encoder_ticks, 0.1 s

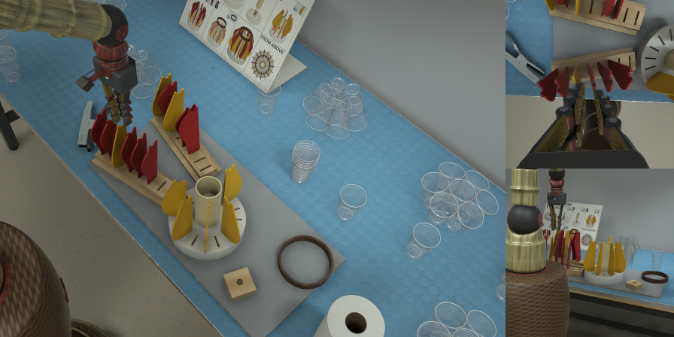R joints -32 2 29 99 -1 49 9, 461 267 1098, 0 -1 -100, 41 -91 1, 14. Torso joints 291. Base. Camera 293 -597 2096, 32 49 -81, 90 -44 9
1683,2074,2383,3172,2038,2610,2146,14,291,0,0,2048

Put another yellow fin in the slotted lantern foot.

1656,2090,2390,3164,2045,2596,2100,14,291,0,0,2048
